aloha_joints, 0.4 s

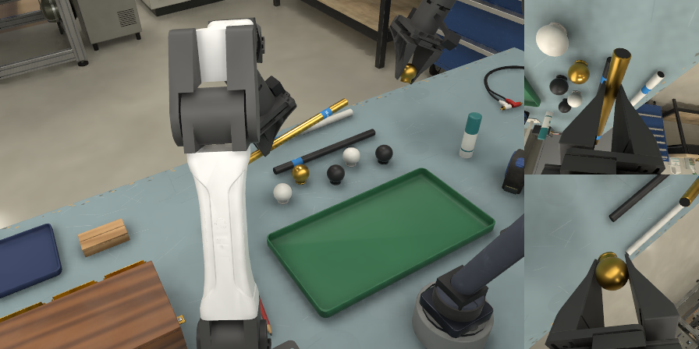R joints -8 24 77 72 64 12, 429 -268 129, 15 42 -89, 29 85 45, 32. L joints 29 28 81 56 70 -55, 431 70 75, 6 -42 -90, 100 7 3, 15. Camera -239 373 614, 71 -31 -63, -46 -89 -7
[0.499, 0.481, 1.408, 0.979, 1.219, -0.965, 0.20, -0.140, 0.423, 1.351, 1.264, 1.115, 0.214, 0.42]

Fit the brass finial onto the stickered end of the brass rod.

[0.517, 0.205, 1.751, 0.793, 1.159, -0.849, 0.07, -0.154, 0.373, 1.348, 1.379, 0.850, 0.180, 0.29]
